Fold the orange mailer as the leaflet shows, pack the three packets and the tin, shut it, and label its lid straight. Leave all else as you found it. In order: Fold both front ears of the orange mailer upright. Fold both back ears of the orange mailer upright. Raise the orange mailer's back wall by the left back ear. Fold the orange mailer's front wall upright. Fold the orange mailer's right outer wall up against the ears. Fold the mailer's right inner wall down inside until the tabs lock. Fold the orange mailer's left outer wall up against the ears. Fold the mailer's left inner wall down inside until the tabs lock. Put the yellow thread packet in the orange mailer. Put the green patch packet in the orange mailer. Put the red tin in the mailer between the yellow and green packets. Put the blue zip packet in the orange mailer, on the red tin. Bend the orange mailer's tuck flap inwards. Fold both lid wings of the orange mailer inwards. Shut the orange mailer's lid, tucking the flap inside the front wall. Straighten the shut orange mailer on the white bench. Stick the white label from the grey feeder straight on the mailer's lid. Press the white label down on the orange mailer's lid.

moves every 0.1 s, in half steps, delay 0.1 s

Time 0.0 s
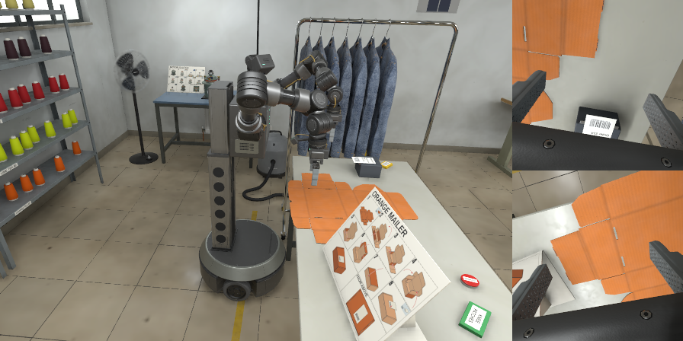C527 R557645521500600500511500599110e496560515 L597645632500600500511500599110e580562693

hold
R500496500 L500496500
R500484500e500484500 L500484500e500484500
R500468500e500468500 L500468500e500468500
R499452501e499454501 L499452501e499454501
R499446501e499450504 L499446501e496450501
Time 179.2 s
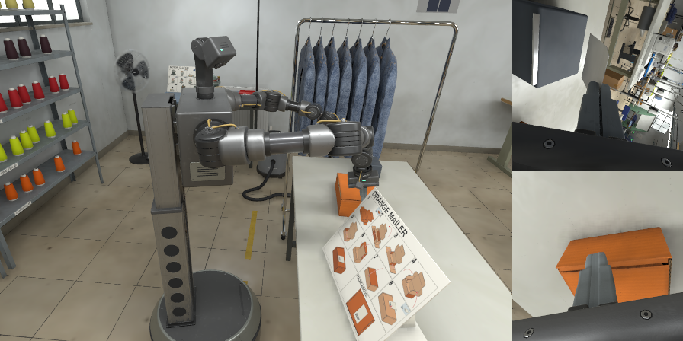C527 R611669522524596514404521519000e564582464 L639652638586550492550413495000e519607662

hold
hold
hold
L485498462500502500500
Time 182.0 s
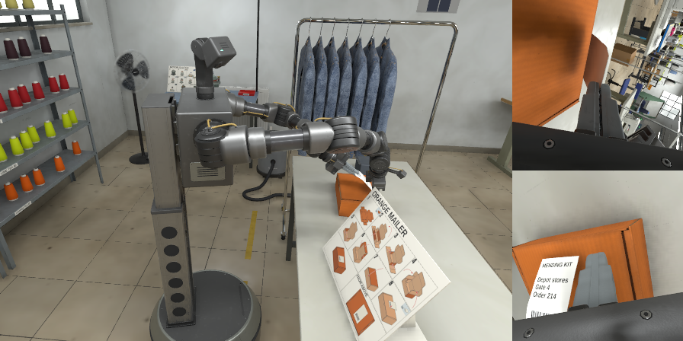C527 R628668535524589538484542411000e564582472 L613658557585550486549414491000e536617632

hold
hold
hold
R500500503 L499508501
R500500508500498500500 L499518504499500499500
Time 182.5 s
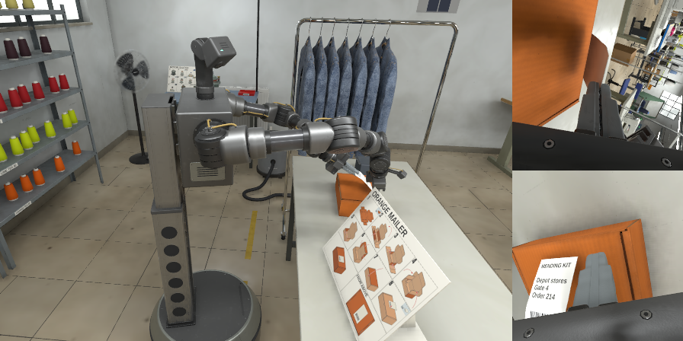C527 R628668535524589538484542411000e564582472 L613658557585550486549413491000e535617632

R500498511 L499524504
R501498513 L497520503
R501500516 L492518500
R501502524 L484518501
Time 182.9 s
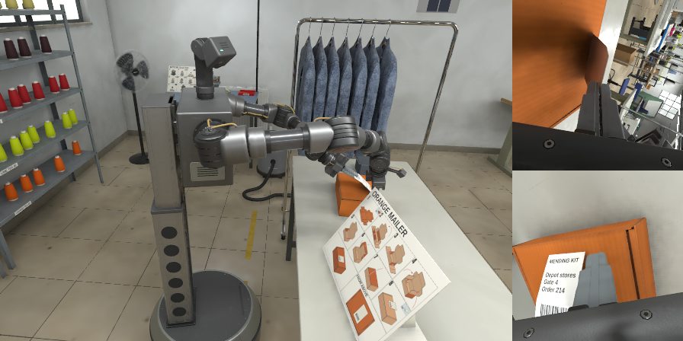C527 R628667537524589538485542410000e564582474 L613662558586550485549413492000e535618633

R501504535 L483520503
R504508547 L484522504
R504514552 L487528504
R504520552 L489534503e497506500
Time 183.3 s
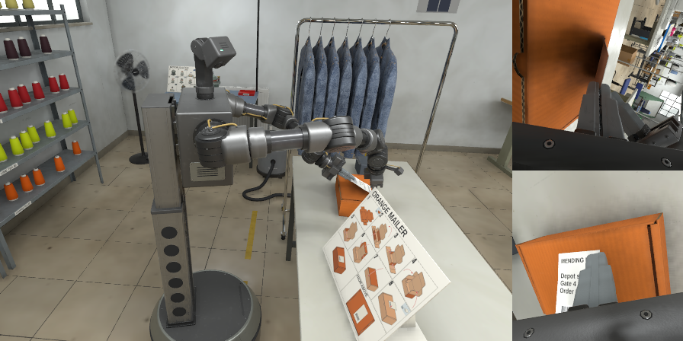C527 R629669546524589538485542410000e563586483 L609667558586550485549413492000e533620635

R502526545 L489534503e499504499
R501528535 L490528501
R500530520 L493516501
R500528506 L497506500500500500514
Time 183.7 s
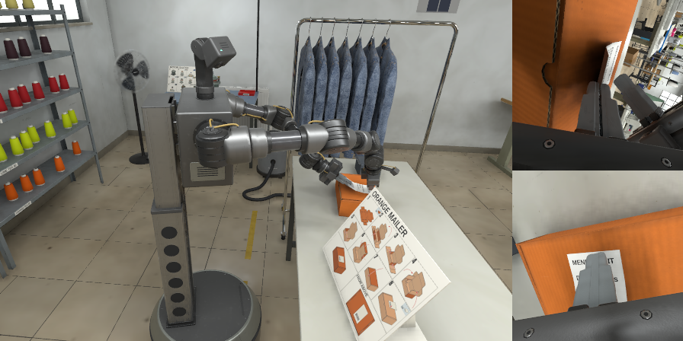C527 R629675553524589538485542410000e562592492 L608672558586550485549413492000e533621635

R499518499
hold
R499508499
L500500500499500501508
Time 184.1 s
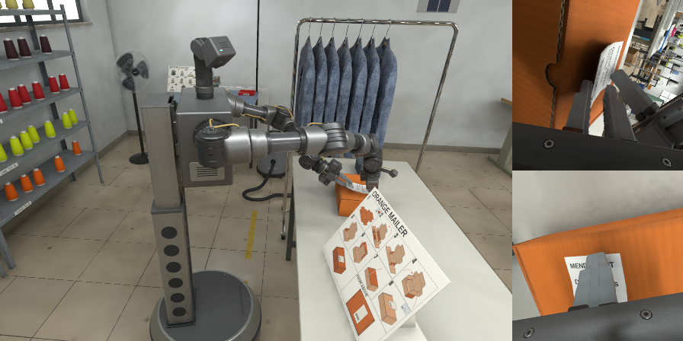C527 R629676553524589538485542411000e562593492 L607672558586549485549413492014e533621635

L493496501
L483492503500500500506
L465488507
R500504500 L450484509
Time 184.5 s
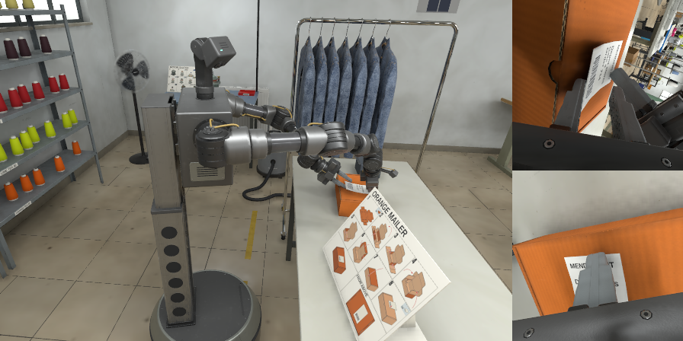C527 R629676553524589538485542411000e562593492 L604671559586550485549413492029e532621637

R497496500 L453468512
R489486503 L463454514500498500508
R463486514 L459446526e480512528
R442490523 L446446539500500500507e473518532
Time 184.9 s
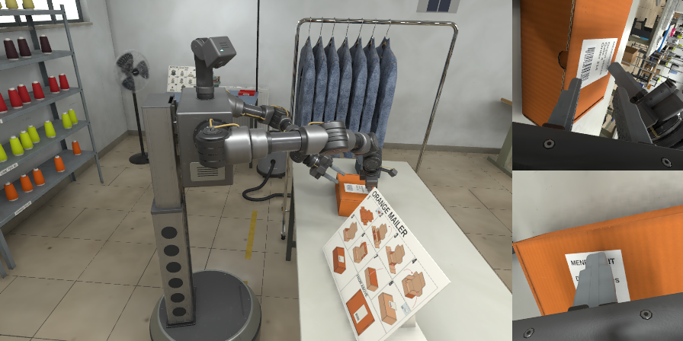C527 R627675554524589538485542410000e562592491 L596665561586550486549413492037e530623641

R447506521 L437446547e481508524
R472516511 L437450550500500500507e507472507
R490512501 L448456547e527426490
R496494499 L457462539e544372482
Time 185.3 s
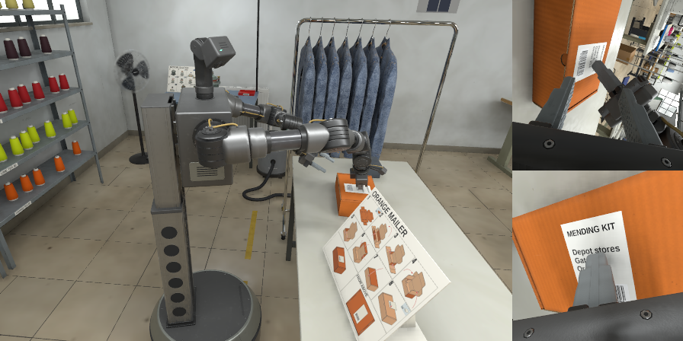C527 R619676557524589538485542410000e563589487 L582653571586549484548413492051e528619646

R490482501 L464468535e544336477
R466484514 L477478528e529370481
R445496523 L491490517e510438487
R454510519 Le504482493
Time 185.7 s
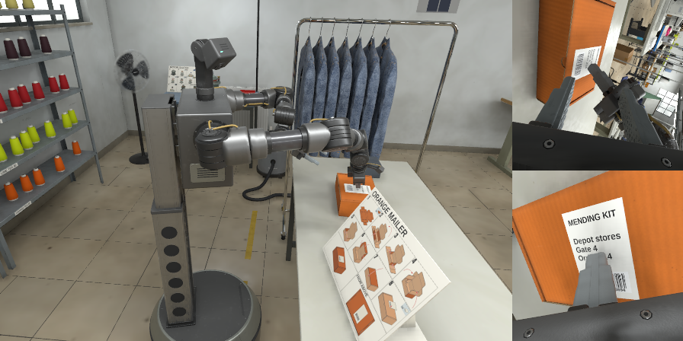C527 R615674558524589538485542411000e563587486 L577649576586549485548413492051e534598643

R476520510 L503500503501498501500e504498493
R490508504 Le503502494
R492482500500500500510
R487462496500500500506
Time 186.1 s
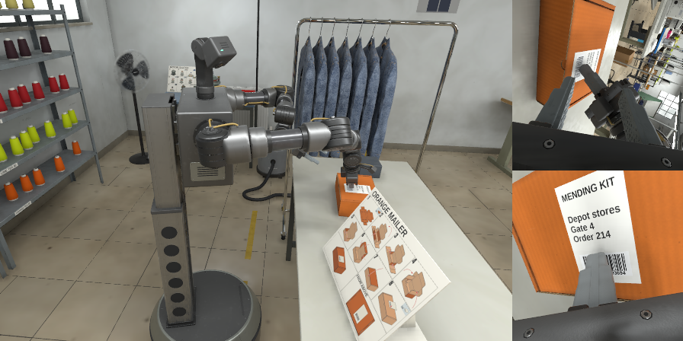C527 R610676560524589538485542410000e563586486 L578649576586550486549413492051e534596642

R482450487500500500518 L497500500
R475452466
R471454442500500500524
R468458427
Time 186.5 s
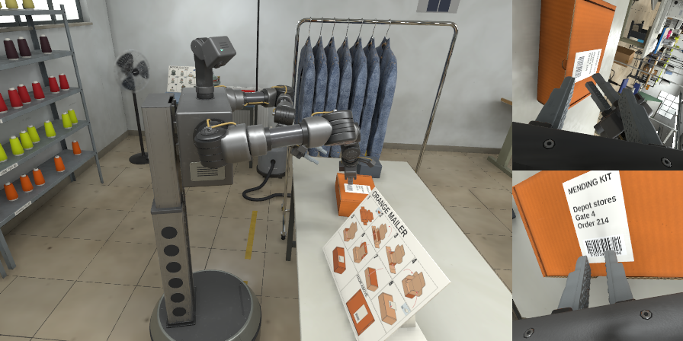C527 R605665554525589538485542410031e563578476 L577649576586550486549413492051e534596642

R468460425501500501518e493456418
R466460425
R468462430
R479476453
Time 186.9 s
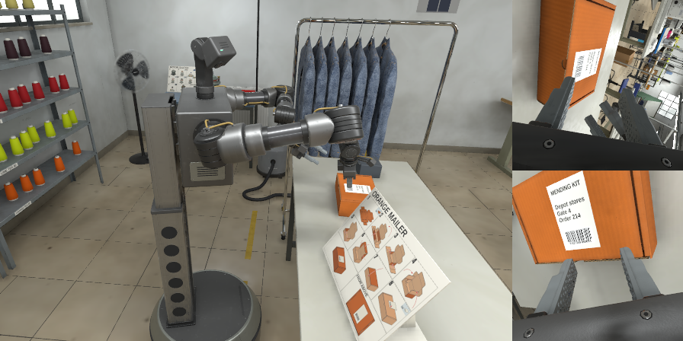C527 R600658541525589538485543411049e562571464 L577649576586550486549413492051e534596642

R492492480
hold
hold
hold
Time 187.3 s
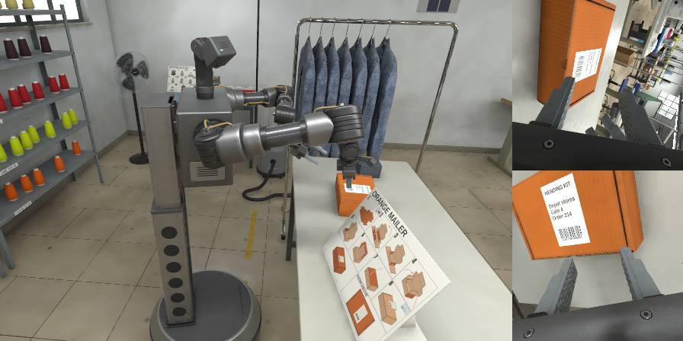C527 R598656537524589538485542411049e560568457 L577649576586550486549413492051e534596642

hold
hold
hold
hold
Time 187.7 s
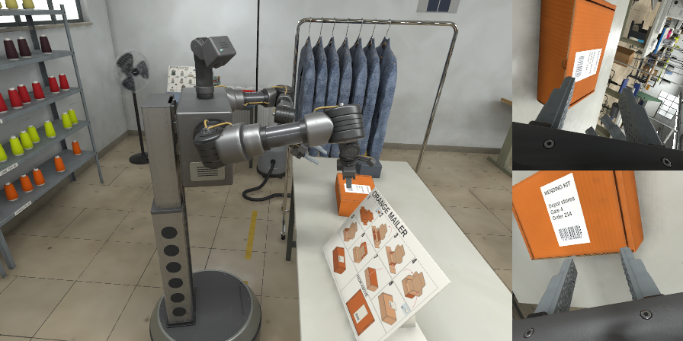C527 R598656537524589538485542411049e560568457 L577649576586550486549413492051e534596642

hold
hold
hold
hold
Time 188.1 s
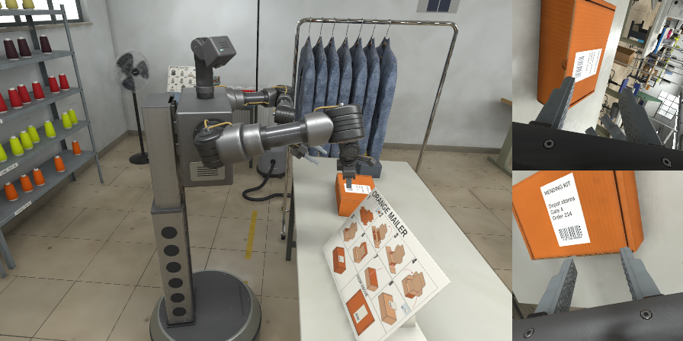C527 R598656537524589538485542411049e560568457 L577649576586550486549413492051e534596642

hold
hold
hold
hold
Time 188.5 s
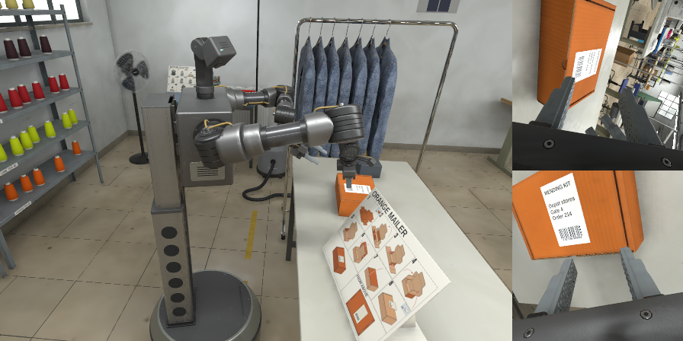C527 R598656537524589538485542411049e560568457 L577649576586550486549413492051e534596642

done
